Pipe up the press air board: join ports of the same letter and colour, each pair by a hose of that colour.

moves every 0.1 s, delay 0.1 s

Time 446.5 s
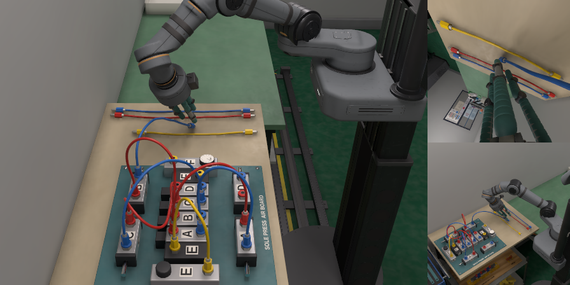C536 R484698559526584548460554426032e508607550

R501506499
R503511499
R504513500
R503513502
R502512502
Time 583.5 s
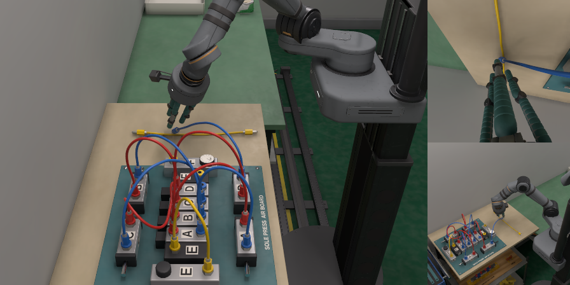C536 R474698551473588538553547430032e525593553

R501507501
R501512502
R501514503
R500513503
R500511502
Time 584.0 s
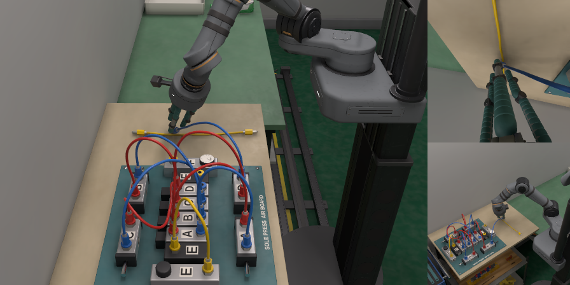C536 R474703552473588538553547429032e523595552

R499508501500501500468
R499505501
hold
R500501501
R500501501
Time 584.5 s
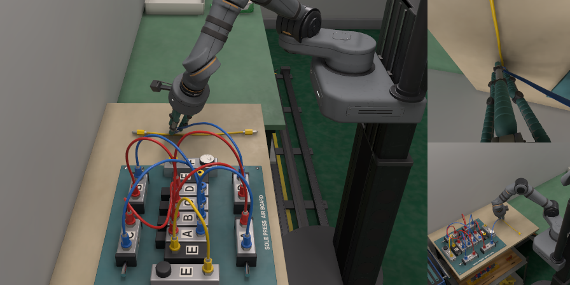C536 R474706553473588538553547429019e522597552

R499501501
R499500500
R500497499
R501492498
R502487497
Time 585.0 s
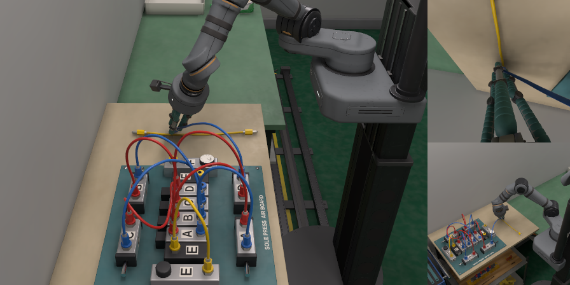C536 R473705553473588538553547429017e522597552

R502483496
R502479496
R501481496
R501489498
R500497499500500500500
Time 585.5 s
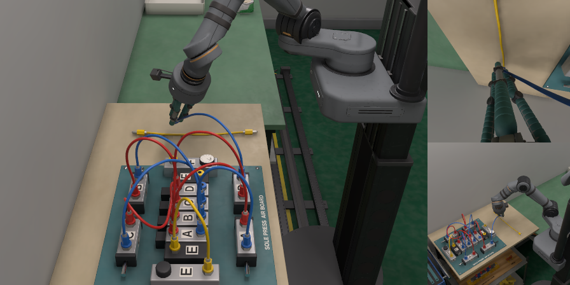C536 R474696551473588538553547429017e526592553

hold
hold
hold
hold
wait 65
R506494493500503500500
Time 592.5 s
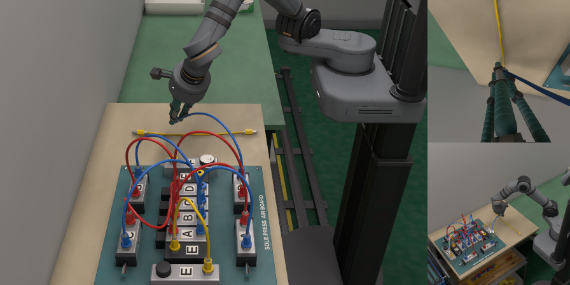C536 R474696550473588538553547429017e526591553

R513488485500508501500
R521481476500513501500
R526477469500516500500
R528476465499518500500
R527477463497518499500
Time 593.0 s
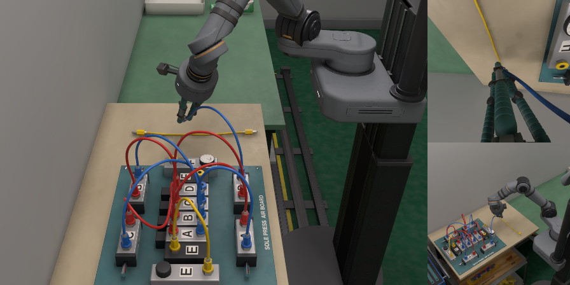C536 R482688541479589541539546421017e529589547

R524480460493518498500
R520485457488518498500
R513493456483517498500
R508499456479515498500e497502509
R503503457476513498500e497501516
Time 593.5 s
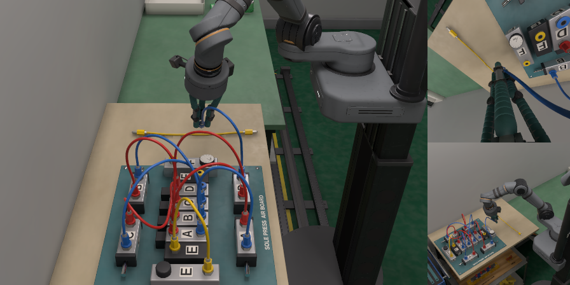C536 R494679516495596527508527404017e532588541

R500506459475511499500
R499507459474511501500
R500508459474511503500
R500509460474511504500
R500510463476510504500
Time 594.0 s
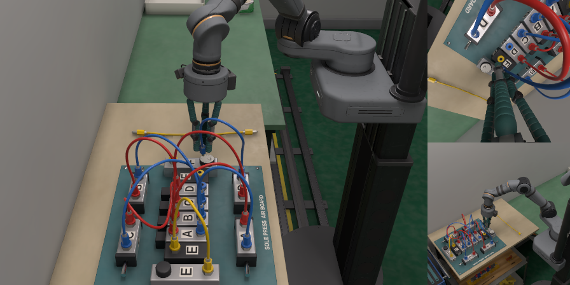C536 R495683493494598483488483402017e533588550

R500515475483508503500
R499518488490506503500
R499512496
hold
R500500500500501500500
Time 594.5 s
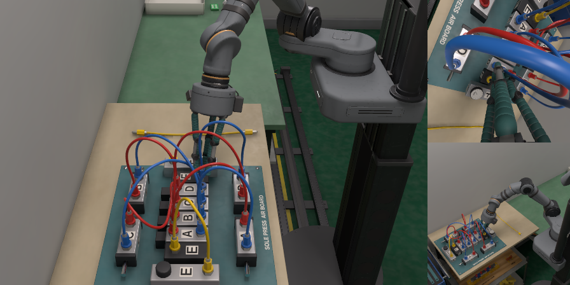C536 R495689484487592464479462410017e534590551

hold
R500501500500500500500
hold
hold
hold
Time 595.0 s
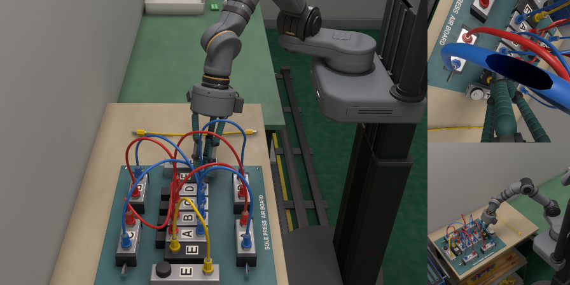C536 R495690484486592464478461410017e534590551

hold
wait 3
R500503500
R499507500
R499509500
R500508500
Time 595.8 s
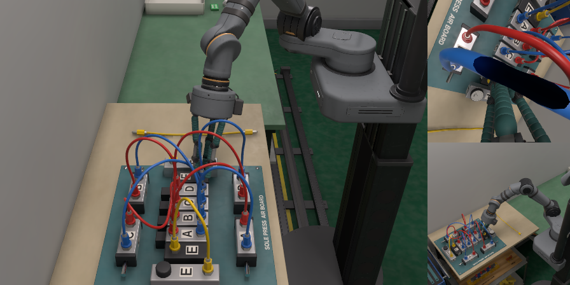C536 R495692484486592464478462410017e534591551

R501508500
R501510501
R501515502502500499500
R502520502504500497500
R502519503
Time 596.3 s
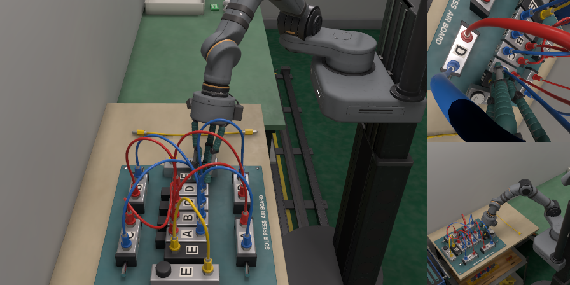C536 R495696484487592464478462410017e532593549

R503519503504500498500
R503518504
hold
R503519504
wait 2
R503518503
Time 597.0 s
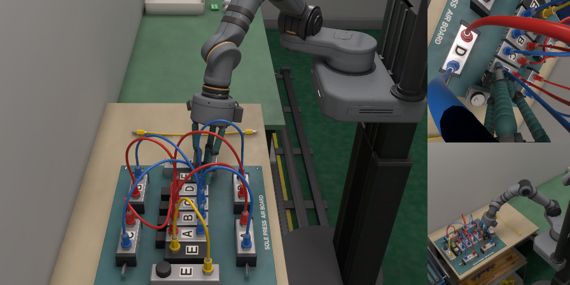C536 R495696484486592464478461410017e532594549

R502511502503500498500
R501504501500500499500
R500499500499500500500
R500496499
hold
hold
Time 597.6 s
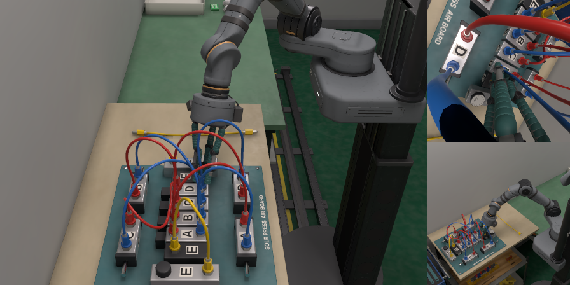C536 R495696484486592463478461411017e533593550

hold
hold
hold
hold
hold
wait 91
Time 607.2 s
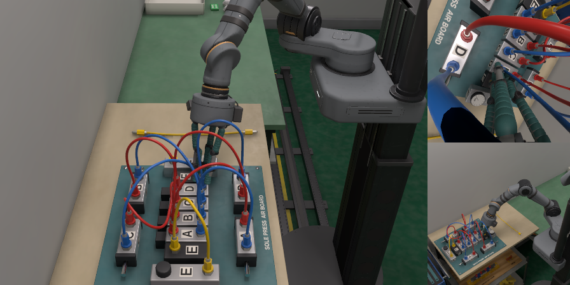C536 R495696484486592464478461410017e533593550

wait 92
R500496499499500501514
hold
hold
R501501502
hold
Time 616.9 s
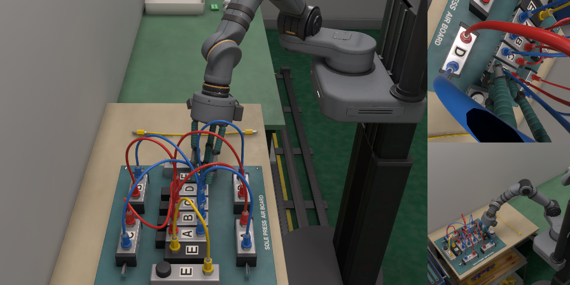C536 R495695484485592463478460411031e533593550

R502494506501503499500
R505486512502507498500
R508476518504512498500
R510471523506516497500
R513469526507518496500
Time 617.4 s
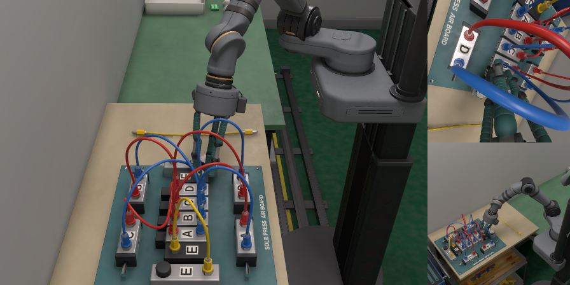C536 R496689488484593467469463412031e536588553

R515472528509519495500
R521482529512519492500
R527494528515519489497
R529502527516519486500
R528506527515518485500
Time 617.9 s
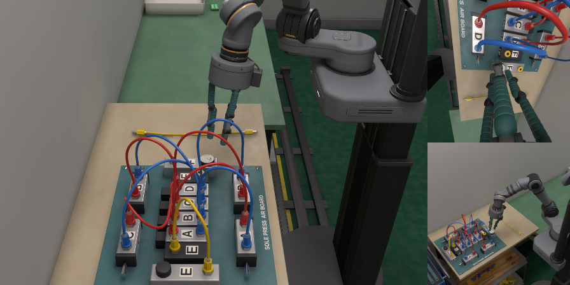C536 R507677503488599489437484424029e543580556

R525509530514517484500
R521510533513517483500
R516512534512517481500
R511515536511517481500
R506517539510517481500
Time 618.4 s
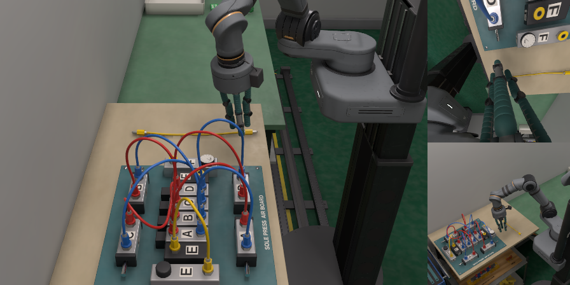C536 R519682520519597513417523450028e536583552

R502518542508517481500
R500519542507517480500
R499520543506516480500e459532520
R499521542504516480500e458537526
R499522542503516480500e458538528
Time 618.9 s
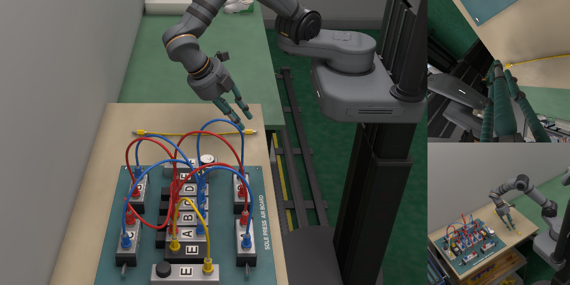C536 R521693544561579513423562485028e512600561

R501521531502512483500
R503519517501507488500
R503512506501503493500
hold
R501500500500500501500
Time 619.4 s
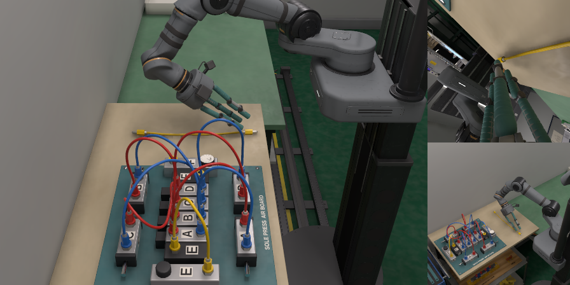C536 R522702555580560503440580498028e500613567

hold
R500500500
hold
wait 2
R499500500
hold
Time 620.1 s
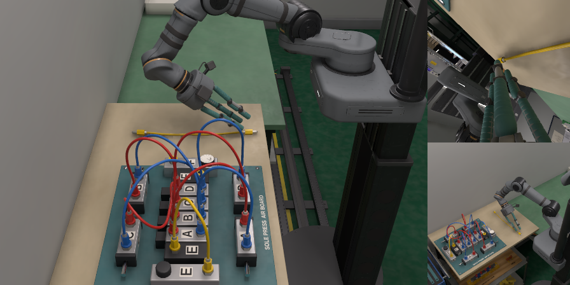C536 R522702555579562503438579498028e501613567

hold
hold
R504504499500499500500
R508508498
R510510497500499500500
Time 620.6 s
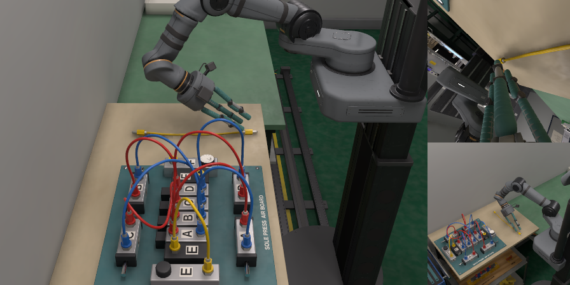C536 R523703555579562503439579497028e501613567

R508511498500499500500
R505511499
R503509500500500500472
R501506500
R500504500
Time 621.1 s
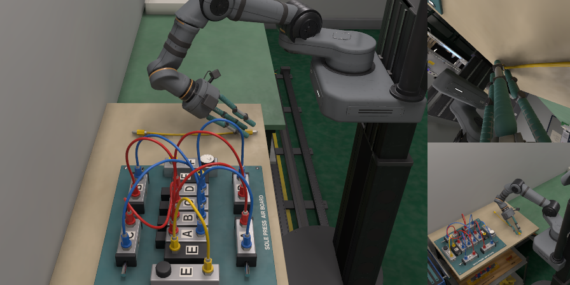C536 R526708554579561504439579497028e500616565

hold
R501504500
R502504500
R502503501
R501500501
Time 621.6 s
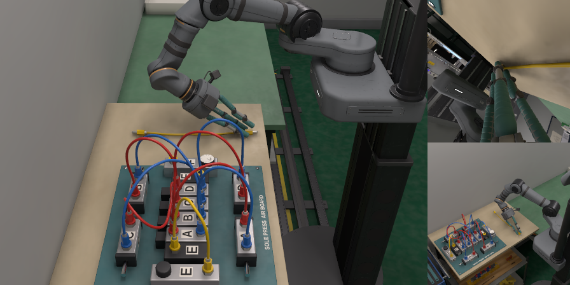C536 R526708554579561504439579497020e500616565

R500497500
R499491498
R498484497
R498479496
R498479496
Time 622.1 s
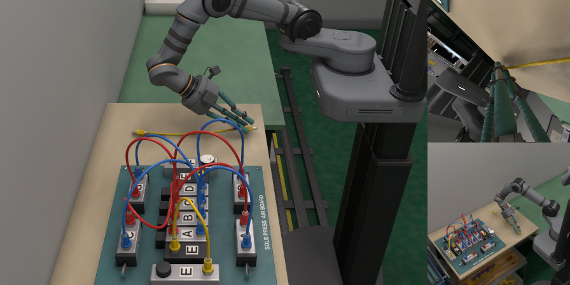C536 R525702553579562504438579497019e502611565

R499487498
hold
R500500500
hold
hold
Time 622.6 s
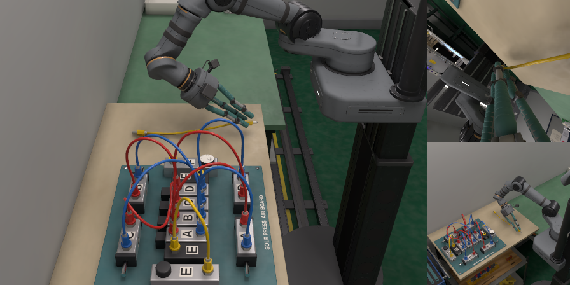C536 R525699553579561504439579497019e503610565

hold
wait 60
Re502503503
hold
R500499500499500501500e504505506
R497496494497500504500
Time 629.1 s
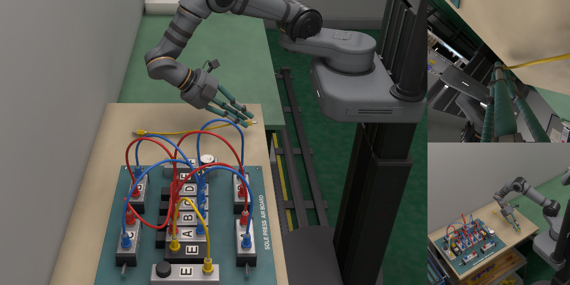C536 R525699553579561504439579497019e503610565

R494492489495501509500
R489487482492503516500
R486484477489504520500
R485482475487505522500
R485482475487506523500
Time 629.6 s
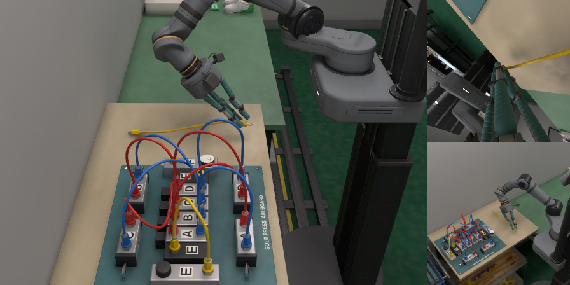C536 R520694545563577494423563491019e514599570

R485482474488507523500
R485482473488508522500
R484483473488509522500
R484485473489509522500
R484487471492507523500
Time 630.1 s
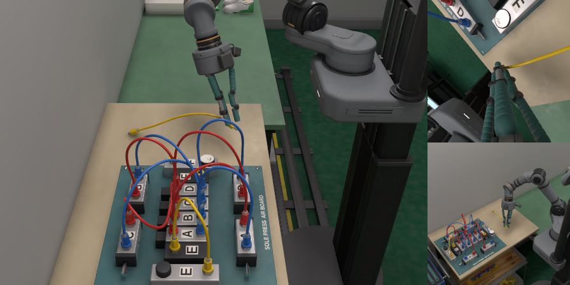C536 R511684529519592467402518494019e538581582

R483489469495505523500
R484493467498502523500
R485497467502499522500
R488501470504496520500
R490503472506494518500
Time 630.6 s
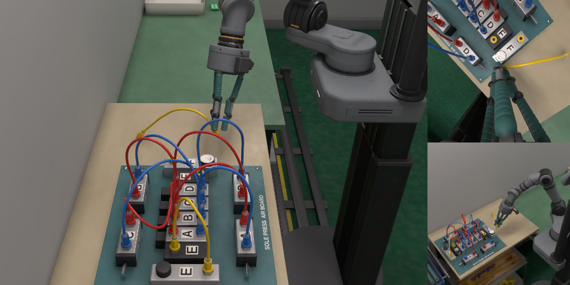C536 R503680515482591462402481499019e547577578

R491505474506492517500
R490506475506491518500
R489507475507490519500
R489509476507489521500e512528481
R490513479508490519500e512531481
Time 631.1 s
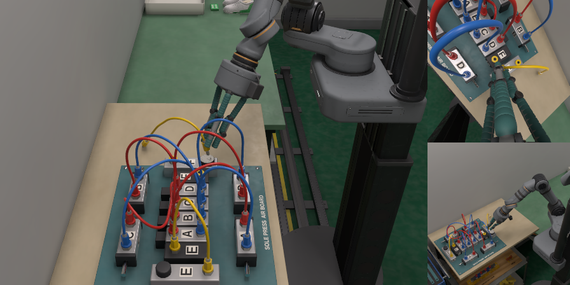C536 R498682501459585468414452481019e549582565

R494516488509494514500e508525480
R496514496508498509500
R497508499
hold
hold
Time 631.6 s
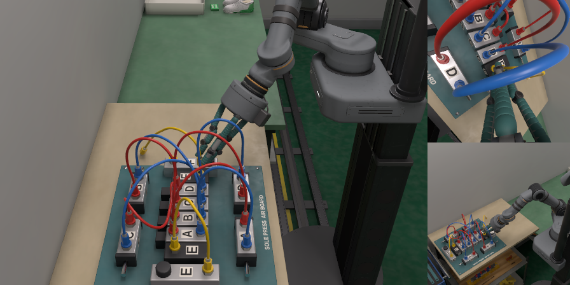C536 R496689494444579474429439466019e553593556

hold
hold
hold
hold
hold
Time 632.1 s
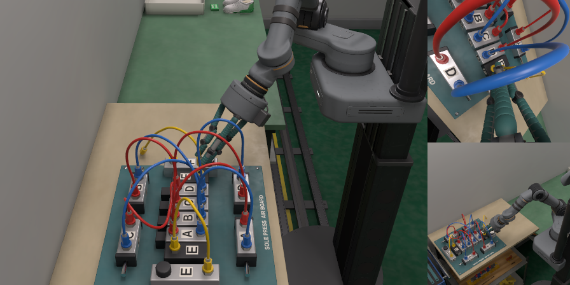C536 R496689495444579474429438466019e553593556

hold
R500504500500500501500
R500507501
R500508501500500501500
R500508500
R499509501501500500500
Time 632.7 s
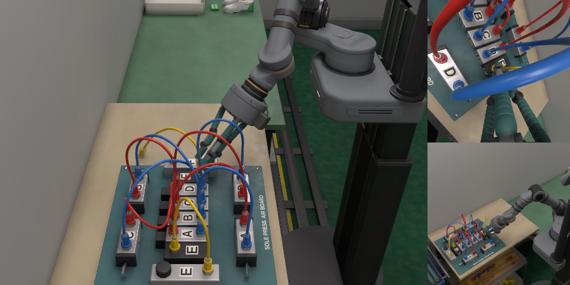C536 R496691495443578474429438466019e553594556

R500509501
R500515502502500498500
R500521503503500497500
R500519504503501497500
R501520504503501496500
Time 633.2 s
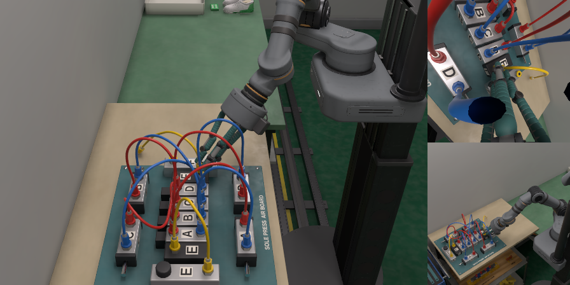C536 R495694495443578474430438466019e553597554

R500518504
R500518505504500496500
hold
R500519505
hold
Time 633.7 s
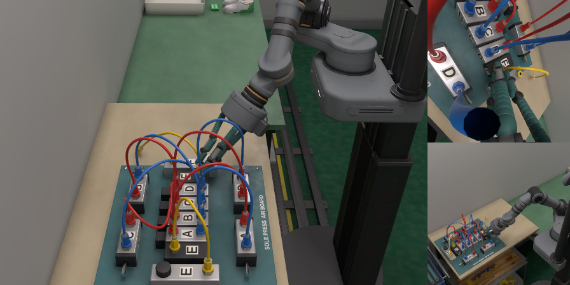C536 R496695495443578475429438466019e552598553

R500518504
R500511503502500498500
R500504501500500499500
R500499500499500500500
R500496499
R500496499499500500500
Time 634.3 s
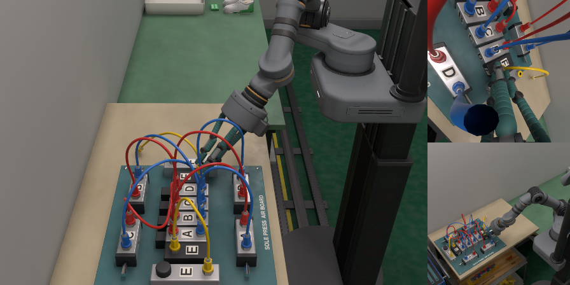C536 R496695495443578474430437466019e553598554

hold
hold
hold
hold
hold
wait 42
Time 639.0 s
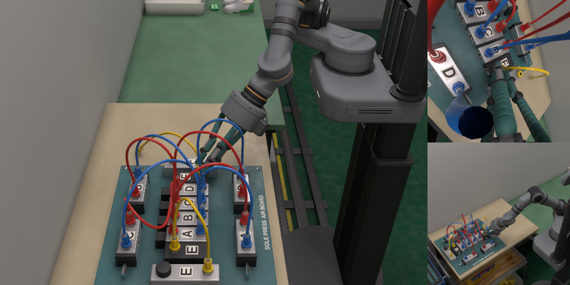C536 R495695495443578474429438466018e553597554

hold
hold
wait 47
R500496499499499501513
hold
hold
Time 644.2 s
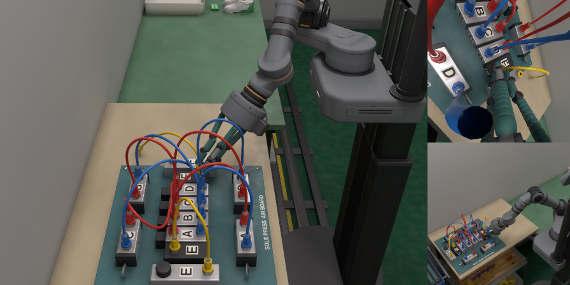C536 R495695495444578474429438466019e553597554

hold
hold
hold
R503497502501499499500
R508489505504496496500
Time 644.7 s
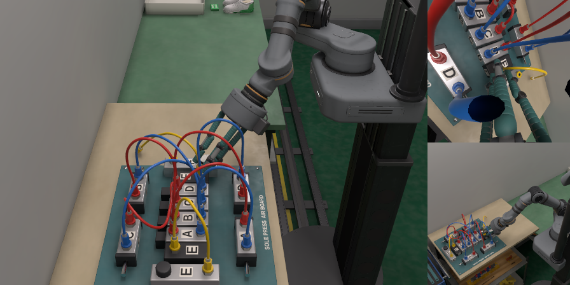C536 R495694495443578473430437466032e553596555

R512481508507492493500
R516473511510487491500
R513471515512484490500
R502477518513481491500
R490484520513479494500
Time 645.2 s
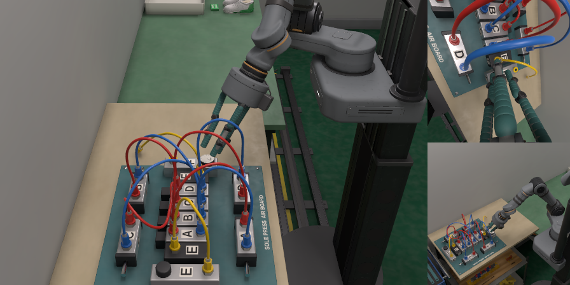C536 R501682501460588476432454443032e549579562

R479489522513478497500
R472493523513478498500
R469496523512477499500
R468498523512477501500
R466502523513478502500
